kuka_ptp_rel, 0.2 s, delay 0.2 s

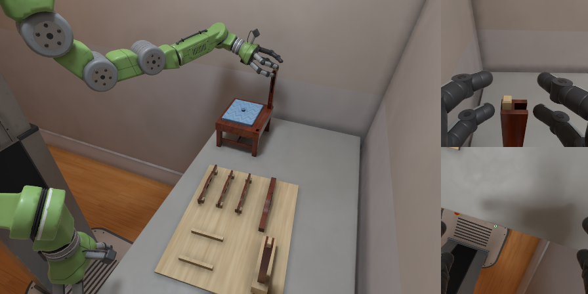R joints -7 -35 89 56 125 142 -161, 441 -150 129, 0 1 -100, 39 -92 -1, 126, tips 18 -74 147, 18 74 147, -18 74 147, -18 -74 147. L joints 64 34 44 21 86 -80 42, 572 722 303, 94 3 -34, 3 -100 0, 42, tips 18 29 146, 18 -29 147, -18 -28 146, -18 28 146. Torso joints 730. Base. Camera 810 -264 735, -33 69 -64, 90 43 0

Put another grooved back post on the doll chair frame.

R: PTP_REL {A1 0.04, A2 0.22, A3 -0.10, A4 -0.18, A5 0.04, A6 -0.03, A7 -0.01}
L: PTP_REL {A1 -0.47, A2 -9.41, A3 7.72, A4 4.60, A5 -0.69, A6 -1.18, A7 3.42}
L: GRIP(46.6)
